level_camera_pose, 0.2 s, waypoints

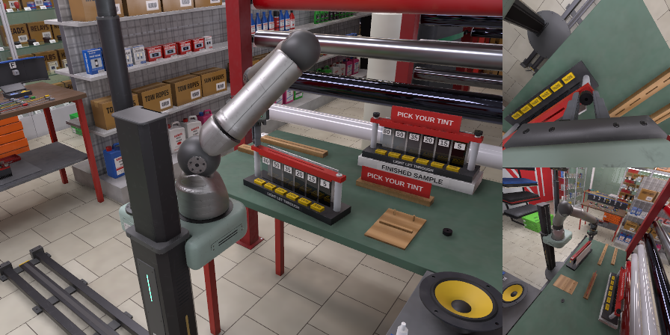R -2 550 1376, 0 100 0, -23 0 97, 24. Base. Camera 715, -2 43 90, 100 4 0
R500637594500600500477500597024 B500500500

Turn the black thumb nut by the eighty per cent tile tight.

R500637594500600500524500597000
